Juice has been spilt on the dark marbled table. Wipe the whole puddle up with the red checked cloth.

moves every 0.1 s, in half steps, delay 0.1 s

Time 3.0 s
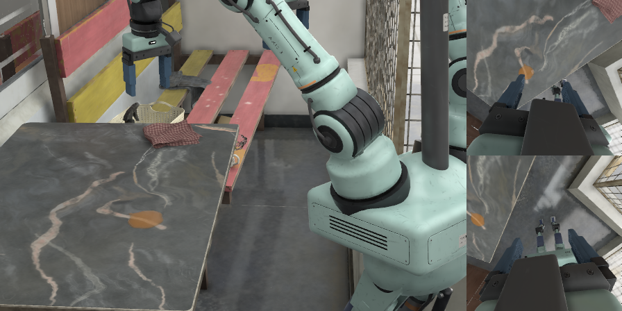C523 R524624699500600500580500560094e595561675 L444640670493599510581500558077e498570610

R549500537 L513556630526504515500
R543500531 L513556630525504517495
R533500524 L511558630524504516500
R523500517 L511558630524504516495
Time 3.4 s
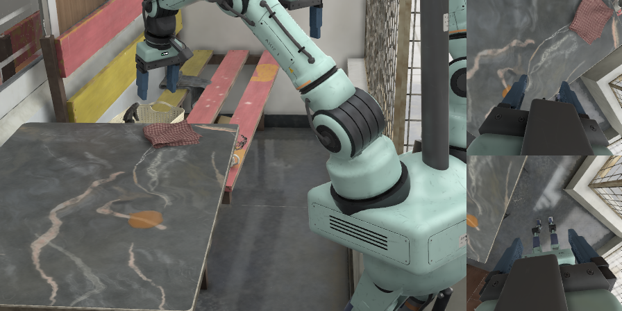C523 R532623705500600500580500560094e602560676 L447649692485596523582499557068e497574619

R513498511 L509560629524504516500
L509560629525504517496
L509562626525504517500
L507564625525504517500
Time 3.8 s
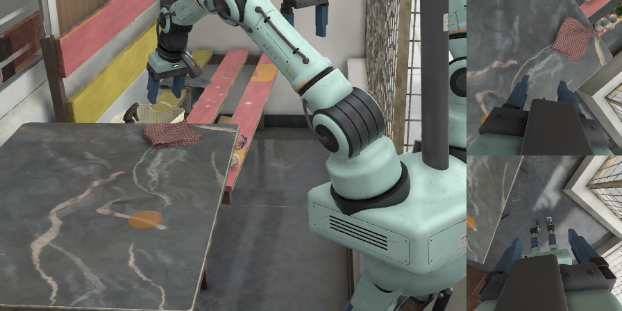C523 R535623707500600500580500560094e604560676 L448659714478591536584499554059e496582631

L507566625525504517500
L506568622525502517500
L503572619524502516500
L502576616524504516500
